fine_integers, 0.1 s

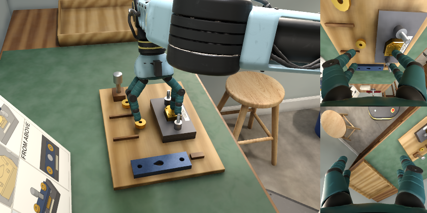R 499 -147 1115, 0 0 -100, 0 100 0, 112, tips 19 -66 131, 19 66 131, -19 66 131, -19 -66 131. L 435 244 872, -23 24 -94, -73 -69 1, 78, tips 18 47 131, 19 -47 131, -19 -47 131, -19 47 131. Camera 179 743 1334, 34 -70 -63, -88 -47 4
49932,-14699,111497,-7,-31390,4,11170,1858,-6585,13115,1857,6569,13121,-1857,6570,13121,-1857,-6570,13121,43495,24444,87199,-27336,11781,4723,7803,1817,4739,13081,1857,-4684,13092,-1857,-4738,13098,-1857,4690,13086

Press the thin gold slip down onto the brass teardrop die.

49928,-14678,111503,-29,-31390,1,11170,1858,-6583,13117,1857,6567,13123,-1857,6567,13123,-1857,-6567,13123,43547,24515,87644,-27270,11784,4740,9628,1819,6037,13081,1857,-5884,13092,-1857,-5838,13098,-1857,5890,13086
